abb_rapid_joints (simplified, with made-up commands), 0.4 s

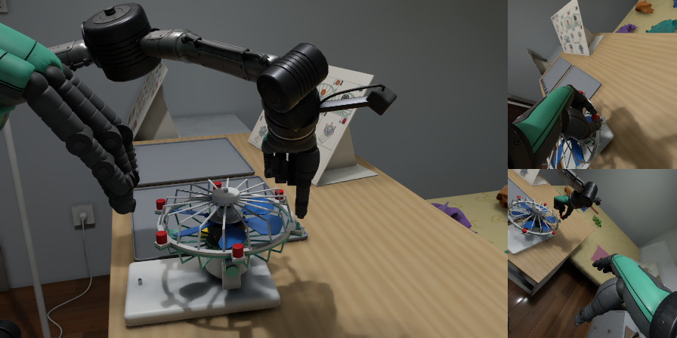R joints 106 79 -50 126 -80 90 -154, 421 -240 322, 0 0 -100, 91 42 0, 96, tips 15 -12 123, 21 106 124, 4 106 125, -13 107 122, -28 104 102. L joints 120 6 -109 57 86 -109 130, 629 103 162, 0 -3 -100, -7 -100 3, 2, tips 17 -34 124, 16 -58 125, 6 -45 63, -10 -43 56, -22 -42 51. Torso joints 159. Base. Camera 574 -510 442, -2 94 -34, 100 2 -1
T_ROB_R: MoveAbsJ [105.9,78.6,-50.3,125.7,-80.2,89.7,-154.4], v10, fine, tool0;
T_ROB_R: g_MoveTo 96.0;
T_ROB_R: Set_thumb [15.0,-12.1,123.1];
T_ROB_R: Set_index [21.1,105.7,124.2];
T_ROB_R: Set_middle [4.0,106.4,125.3];
T_ROB_R: Set_ring [-12.5,106.7,121.6];
T_ROB_R: Set_little [-28.1,104.4,102.2];
T_ROB_L: MoveAbsJ [119.7,6.2,-109.4,56.7,86.4,-108.5,129.8], v10, fine, tool0;
T_ROB_L: g_MoveTo 2.4;
T_ROB_L: Set_thumb [16.6,-34.1,124.1];
T_ROB_L: Set_index [16.3,-58.3,125.2];
T_ROB_L: Set_middle [6.5,-44.6,63.1];
T_ROB_L: Set_ring [-9.8,-42.9,56.0];
T_ROB_L: Set_little [-21.9,-42.1,50.9];
Set_torso [159.3];
Set_base [0.0,0.0,0.0];

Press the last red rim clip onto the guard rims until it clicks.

T_ROB_R: MoveAbsJ [105.8,78.7,-50.4,125.7,-80.2,89.6,-154.4], v10, fine, tool0;
T_ROB_R: Set_thumb [14.9,-12.0,123.1];
T_ROB_R: Set_index [21.1,105.6,124.3];
T_ROB_R: Set_ring [-12.6,106.7,121.6];
T_ROB_L: MoveAbsJ [118.7,6.1,-109.4,56.4,86.1,-108.1,131.1], v30, fine, tool0;
T_ROB_L: g_MoveTo 0.5;
T_ROB_L: Set_thumb [18.2,-45.1,121.0];
T_ROB_L: Set_index [17.8,-48.0,121.7];
T_ROB_L: Set_ring [-9.9,-43.1,56.0];
T_ROB_L: Set_little [-21.5,-42.2,50.9];
